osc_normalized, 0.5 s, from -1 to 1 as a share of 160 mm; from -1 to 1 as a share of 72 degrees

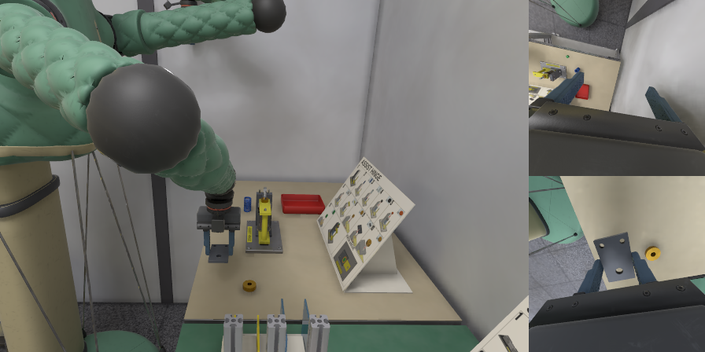R 497 -166 95, 0 0 -100, 100 1 0, 51. L 302 576 641, 0 0 -100, 0 100 0, 110. Base. Camera 586 -992 602, 3 94 -33, 100 -2 3

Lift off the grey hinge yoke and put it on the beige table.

[-0.002, -0.001, -0.444, 0.000, 0.000, 0.000, 0.25, -0.004, -0.002, 0.002, 0.000, 0.000, 0.000, -1.00, 0.000, 0.000, 0.000]
